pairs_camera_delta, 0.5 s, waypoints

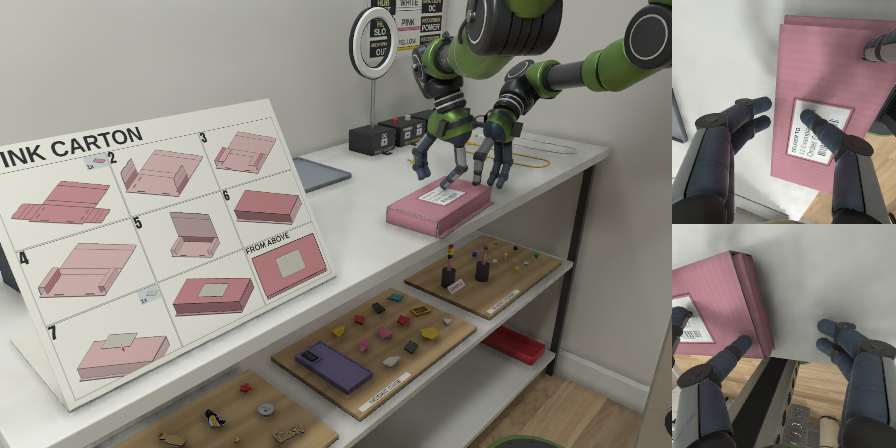R 332 -98 1197, -20 96 20, 66 -2 75, 72, tips 0 -45 146, 12 44 147, -12 44 147. L 206 -100 1144, -18 83 53, 76 46 -46, 32, tips 0 27 147, 12 -22 147, -12 -22 146. Base. Camera 429, 0 -92 -40

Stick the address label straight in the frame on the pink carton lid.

R: position x=+25 y=-57 z=-11 rotation rx=+2.6 ry=+0.3 rz=+0.0 grip=-2 thumb thumb_x=+0 thumb_y=+1 thumb_z=+0 index index_x=+0 index_y=+0 index_z=+0 middle middle_x=+0 middle_y=+0 middle_z=+0 | L: position x=-15 y=-22 z=-71 rotation rx=+1.7 ry=-0.2 rz=+0.4 grip=+19 thumb thumb_x=+0 thumb_y=+8 thumb_z=-2 index index_x=+0 index_y=-11 index_z=+0 middle middle_x=+0 middle_y=-11 middle_z=+0 | base forward=+0 left=+0 turn_left=+0.0
